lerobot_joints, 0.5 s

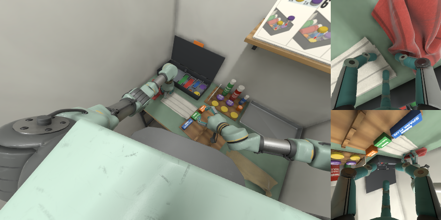R joints 63 42 -110 128 16 -68 57, 447 -74 949, 63 44 -64, -3 84 55, 50, tips 0 -33 147, 28 17 147, -28 17 146. L joints 45 8 -26 49 51 -106 -63, 600 225 820, 4 10 -99, 35 93 11, 48, tips 0 32 147, 27 -16 147, -28 -16 147. Torso joints 508. Base. Head 22 60. Camera 89 24 1525, 46 19 -87, 38 -93 0
{"right_j1.pos": 63.3, "right_j2.pos": 42.1, "right_j3.pos": -110.1, "right_j4.pos": 128.0, "right_j5.pos": 15.9, "right_j6.pos": -68.0, "right_j7.pos": 56.8, "right_grip.pos": 35, "right_thumb_x.pos": 0.0, "right_thumb_y.pos": -32.8, "right_thumb_z.pos": 146.6, "right_index_x.pos": 28.4, "right_index_y.pos": 16.7, "right_index_z.pos": 146.6, "right_middle_x.pos": -28.1, "right_middle_y.pos": 16.8, "right_middle_z.pos": 146.3, "left_j1.pos": 44.6, "left_j2.pos": 8.1, "left_j3.pos": -26.1, "left_j4.pos": 48.6, "left_j5.pos": 50.9, "left_j6.pos": -106.0, "left_j7.pos": -63.3, "left_grip.pos": 34, "left_thumb_x.pos": 0.0, "left_thumb_y.pos": 32.3, "left_thumb_z.pos": 146.9, "left_index_x.pos": 27.4, "left_index_y.pos": -16.5, "left_index_z.pos": 147.0, "left_middle_x.pos": -27.9, "left_middle_y.pos": -16.0, "left_middle_z.pos": 146.8, "t1.pos": 507.8, "forward.pos": 0.0, "left.pos": 0.0, "turn_left.pos": 0.0, "pan.pos": 22.0, "tilt.pos": 60.0}

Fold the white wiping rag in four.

{"right_j1.pos": 63.4, "right_j2.pos": 42.1, "right_j3.pos": -110.1, "right_j4.pos": 127.9, "right_j5.pos": 16.0, "right_j6.pos": -67.9, "right_j7.pos": 56.8, "right_grip.pos": 35, "right_thumb_x.pos": 0.0, "right_thumb_y.pos": -32.9, "right_thumb_z.pos": 146.5, "right_index_x.pos": 28.2, "right_index_y.pos": 16.8, "right_index_z.pos": 146.6, "right_middle_x.pos": -28.2, "right_middle_y.pos": 17.0, "right_middle_z.pos": 146.2, "left_j1.pos": 44.7, "left_j2.pos": 7.7, "left_j3.pos": -26.4, "left_j4.pos": 47.6, "left_j5.pos": 50.4, "left_j6.pos": -104.8, "left_j7.pos": -63.6, "left_grip.pos": 22, "left_thumb_x.pos": 0.0, "left_thumb_y.pos": 21.8, "left_thumb_z.pos": 146.9, "left_index_x.pos": 19.7, "left_index_y.pos": -11.0, "left_index_z.pos": 146.8, "left_middle_x.pos": -20.0, "left_middle_y.pos": -12.1, "left_middle_z.pos": 146.7, "t1.pos": 507.8, "forward.pos": 0.0, "left.pos": 0.0, "turn_left.pos": 0.0, "pan.pos": 22.0, "tilt.pos": 60.0}
